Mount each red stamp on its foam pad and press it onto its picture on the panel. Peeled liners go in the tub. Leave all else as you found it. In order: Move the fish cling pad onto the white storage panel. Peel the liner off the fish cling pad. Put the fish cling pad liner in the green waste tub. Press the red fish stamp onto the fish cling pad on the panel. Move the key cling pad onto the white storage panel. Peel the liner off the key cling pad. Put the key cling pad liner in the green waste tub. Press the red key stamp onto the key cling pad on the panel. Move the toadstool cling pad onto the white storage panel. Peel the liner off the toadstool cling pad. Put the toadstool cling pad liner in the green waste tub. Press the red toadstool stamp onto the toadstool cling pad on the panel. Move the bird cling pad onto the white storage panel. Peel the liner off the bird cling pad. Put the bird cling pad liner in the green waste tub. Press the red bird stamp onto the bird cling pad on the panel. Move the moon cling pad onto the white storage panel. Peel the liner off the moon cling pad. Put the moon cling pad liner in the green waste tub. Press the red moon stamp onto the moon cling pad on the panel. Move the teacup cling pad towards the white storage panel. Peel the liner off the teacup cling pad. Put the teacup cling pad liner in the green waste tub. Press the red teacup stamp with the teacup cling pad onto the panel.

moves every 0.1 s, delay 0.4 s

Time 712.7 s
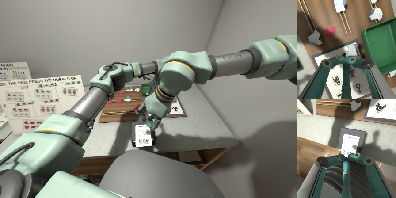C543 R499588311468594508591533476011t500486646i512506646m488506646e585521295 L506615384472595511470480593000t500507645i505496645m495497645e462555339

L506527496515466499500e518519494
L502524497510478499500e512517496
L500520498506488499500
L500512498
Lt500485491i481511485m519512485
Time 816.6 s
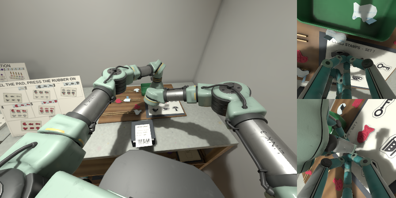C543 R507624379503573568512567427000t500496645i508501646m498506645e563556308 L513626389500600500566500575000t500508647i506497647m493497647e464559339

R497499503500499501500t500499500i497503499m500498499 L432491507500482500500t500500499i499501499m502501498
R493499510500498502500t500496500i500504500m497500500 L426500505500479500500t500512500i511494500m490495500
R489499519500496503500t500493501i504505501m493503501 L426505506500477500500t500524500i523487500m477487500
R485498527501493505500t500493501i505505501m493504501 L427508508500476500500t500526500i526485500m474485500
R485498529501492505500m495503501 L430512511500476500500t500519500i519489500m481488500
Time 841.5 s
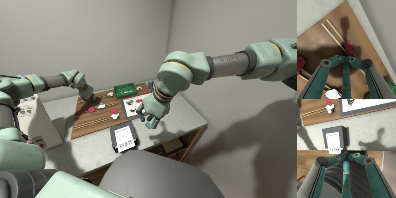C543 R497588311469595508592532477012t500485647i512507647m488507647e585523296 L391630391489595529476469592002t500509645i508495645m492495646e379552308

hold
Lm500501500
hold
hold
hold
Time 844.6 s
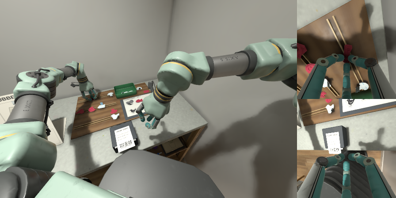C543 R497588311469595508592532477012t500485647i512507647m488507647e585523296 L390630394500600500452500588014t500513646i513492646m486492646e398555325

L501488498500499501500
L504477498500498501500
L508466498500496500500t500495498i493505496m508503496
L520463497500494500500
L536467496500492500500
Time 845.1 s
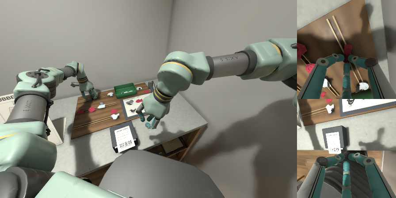C543 R497588311469595508592532477012t500485647i512507647m488507647e585523296 L390630394500600500452500588014t500513646i513492646m486493646e398555325

L553478495500489500500
L565488494500487500500
L570495495500484500500
L573497495500483500500
L573498495500482500500
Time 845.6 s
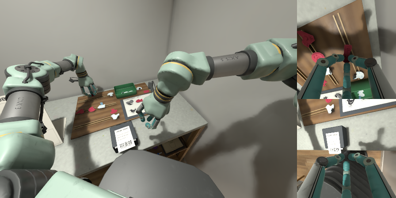C543 R497588311469595508592532477012t500485647i512507647m488507647e585523296 L395619394500600500447500585014t500513646i513492646m485493646e397548324

L573498494500482500500
L573499494500482500500e534495517
L574499495500483499500e538496518
L572500495500484499500e540499518
L569502495501485500500
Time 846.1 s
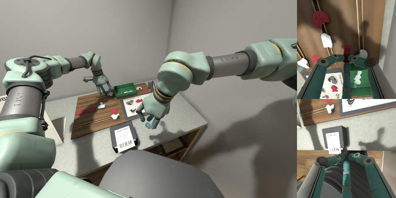C543 R497588311469595508592532477012t500485647i512507647m488507647e585523296 L423617393499600500430499571014t500513646i513492646m485493646e401544326

L563505495501488500500
L555507496501490500500
L545507496500493499500
L535507497500495500500
L524505497500497500500
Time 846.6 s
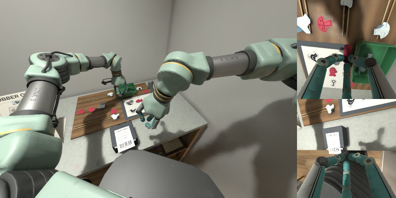C543 R497588311469595508592532477012t500485647i512507647m488507647e584523296 L452617391499600500415500552014t500513646i513492646m485493646e415542333

hold
hold
hold
hold
hold
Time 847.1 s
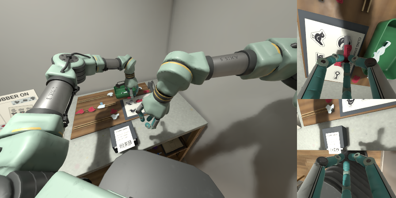C543 R497588311469595508592532477012t500485647i512507647m488507647e584522296 L471621390499600500410499543014t500513646i513492646m485493646e427544337

hold
L500499499
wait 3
L495495496
L489494493
L485498491
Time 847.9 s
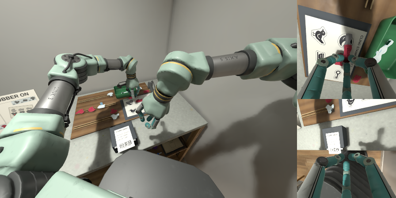C543 R497588311469595508592532477012t500485647i512507647m488507647e584522296 L472621390499600500410499543014t500513646i513492646m485493646e428545337

L485507491
L490516493
L495521495
L500520497
L501516498
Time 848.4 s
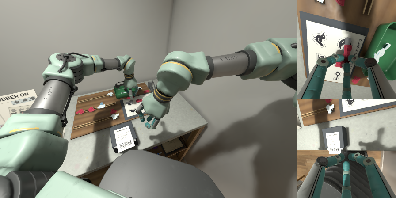C543 R497588311469595508592532477012t500485647i512507647m488507647e584522296 L468620388499600500410499543014t500513646i513492646m485493646e424544336

L501510499
L500507499
L500504499
L500504498
Lt500494497i491506495m509504495
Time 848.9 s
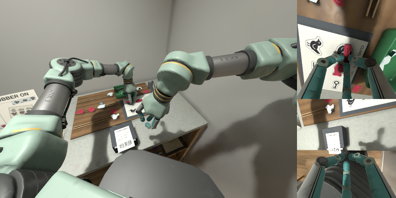C543 R497588311469595508592532477012t500485647i512507647m488507647e584522296 L466628387499600500410499543014t500513646i513492646m485493646e422548336

Lt500493497i490506495m510505495
L500504499i489507494m511505494
hold
hold
hold
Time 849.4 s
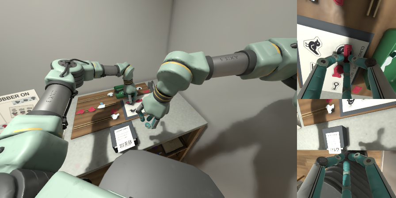C542 R497588311469595508592532477012t500485647i512507647m488507647e584523297 L466629388499600501410499543014t500513646i513492646m485493646e422549337

L500498498
L500490498
L500480498
L501470498t500494497i491506495m509504495
L501467498t500495497i493505496m508503496
L501470498500502500500
L504479500500509500500t500495498
L509488501500519500500
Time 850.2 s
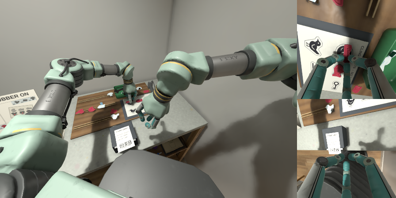C543 R497588311469595508592532477012t500485647i512507647m488507647e584523296 L466627387499600500410499543014t500513646i513492646m485493646e422548336

L513495502500530500500
L515497502500539500500
L515497502501545500500
L514497502501548500500
L513498502501549500500t500494497i491506495m509504496
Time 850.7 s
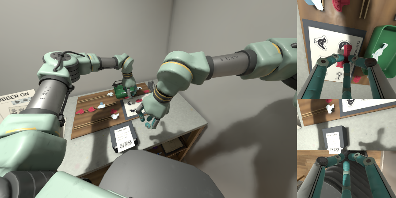C543 R497588311469595508592532477012t500485647i512507647m488507647e584522296 L467617388499600500413499550014t500513646i513492646m485493646e422542335

L513498502500549501500t500493496i490506494m510505495
L512499502500549501500i489507494m511505494
L512498502500549500500
L512499502500550500500
L511499502501549500500
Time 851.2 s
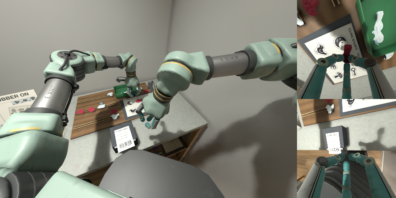C543 R497588311469595508592532477012t500485647i512507647m488507647e584522296 L473617389500600501458499591014t500513646i513492646m485493646e427542337

L511499501501549500500
L511499501500549500500
L511499501500549500500
L511500502500550501500
L511500501501550501500
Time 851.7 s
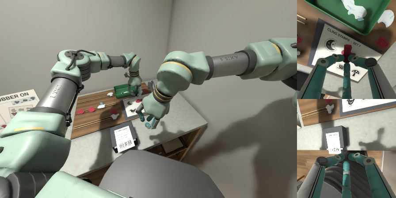C543 R497588311469595508592532477012t500485647i512507647m488507647e584522296 L478617391500600501527499596014t500513646i513492646m485493646e432542338

L511500502500549501500
L511500501500549500500
L512500502500549500500
L512501502500549500500
L513501502500549500500
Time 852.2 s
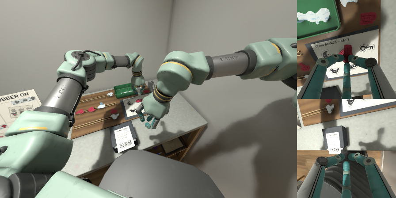C543 R497588311469595508592532477012t500485647i512507647m488507647e584522296 L482617392500600501583499556014t500513646i513492646m485493646e437543338

L514502502500549501500
L514502502500547501500
L514502502500542500500
L512502501500534500500
L509501500500522500500
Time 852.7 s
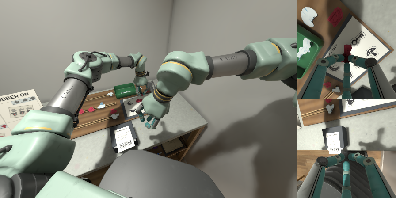C543 R497588311469595508592532477012t500485647i512507647m488507647e584522296 L487618393501600500599499489014t500513646i513492646m485493646e443544339

Lt500494497i491506495m509504495
Lt500495498i493505496m508503497
hold
hold
L503502500
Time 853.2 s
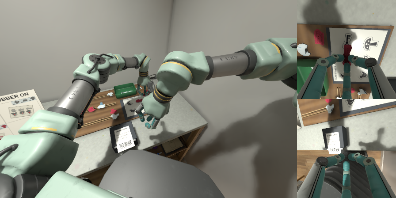C543 R497588311469595508592532477012t500485647i512507647m488507647e584522296 L492620395500600500578500438014t500513646i513492646m485493646e449546339

L506506501500501500500
L510511503500502500500
L512514503500503500500
L511515503501503500500
L508515501
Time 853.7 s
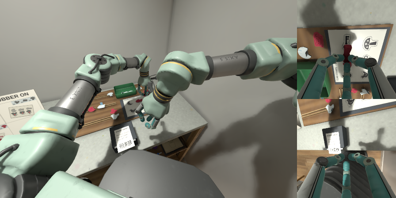C543 R497588311469595508592532477012t500485647i512507647m488507647e584522296 L492620395500600500576500435014t500513646i513492646m485493646e450546340

L504512500
L502510499
L500508499
L500506498
L500505498
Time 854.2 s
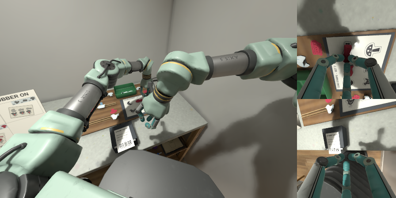C543 R497588311469595508592532477012t500485647i512507647m488507647e584522296 L497626397500600500574500433014t500513646i513492646m485493647e456552340

L500504497
L500503497
Lt500494497i492505495m509504495
Li490506495m510504495
Lt500493496i489507494m511505494
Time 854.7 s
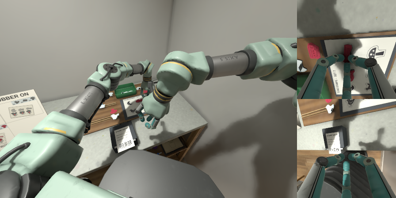C543 R497588311469595508592532477012t500485647i512507647m488507647e584522296 L497630397500600500574500433014t500513646i513492646m485493647e457554340

hold
hold
L500504498t500493497
hold
L500505497
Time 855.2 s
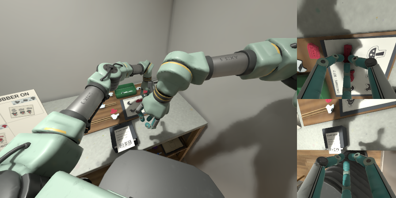C543 R497588311469595508592532477012t500485647i512507647m488507647e584523296 L497630397500600501574500433014t500513646i513492646m485493646e457555340

hold
hold
hold
L500499499500500500500
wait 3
L500498498
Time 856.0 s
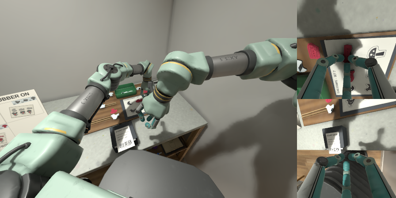C542 R497588311469595508592532477012t500485647i512507647m488507647e584523297 L497630398501600501574500433014t500513646i513492646m485493646e458555340

hold
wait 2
L500499498i490506495
L500502497500500500500t500497498i494504496m507502496
L499504497t500503500i501500499m501499499
Lt500507500i505497500m497496500
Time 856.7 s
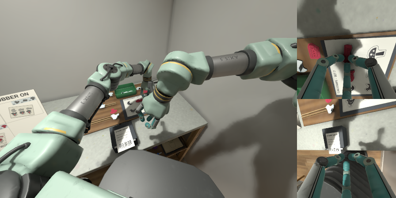C543 R497588311469595508592532477012t500485647i512507647m488507647e584522296 L497630397501600501574500433014t500514646i513492646m485493646e457555340

L499504497499500500500t500508501i506497501m496496501
Lt500509502i506497501m495496501
Lt500509503i504498501
Lt500509503i501500500m499499500
Lt500509503
L500499498t500502501m501500500
L499498498t500497499i497502499m503502499
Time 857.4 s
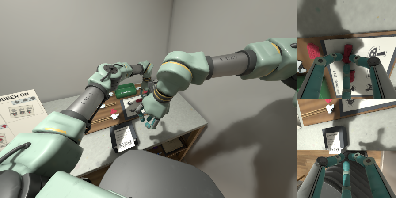C543 R497588311469595508592532477012t500485647i512507647m488507647e584522296 L497631398501600500574500433024t500517644i518489646m481490646e458555340

L499496498t500493498i493504497m507504497
L499492498t500490496i489506495m510506495
L500489498t500494498i493504497m506503498
L500486497i497502499m502501500
L500482497t500506503i507495504m493496504
L498476498t500501503i502498504m498499504
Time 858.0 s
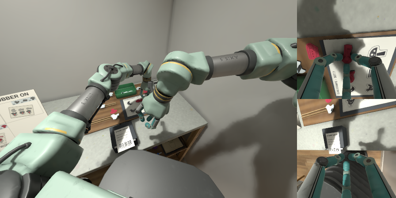C543 R497588311469595508592532477012t500485647i512507647m488507647e584522296 L497631397501600500574499433022t500521646i516491645m485491645e458556340

L493468498500497500500i501499503
L484464499500493500500t500496501m503502501
L467467500500484500500t500497499i497502499m503502499
L450476502500476500500t500494497i493504496m508504496
L435487503500467500500t500498500i499501500m501500500
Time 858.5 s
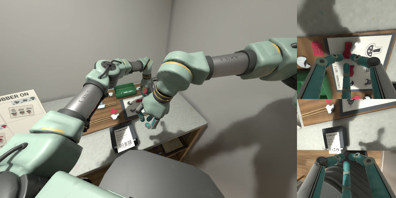C543 R497588311469595508592532477012t500485647i512507647m488507647e584522296 L496624397501600500574500433019t500518647i515491646m485491647e457552340

L428493503500461500500m499499501
L425497503500456500500
L426498504500453500500
L426499504500452500500
L427499504499453501500
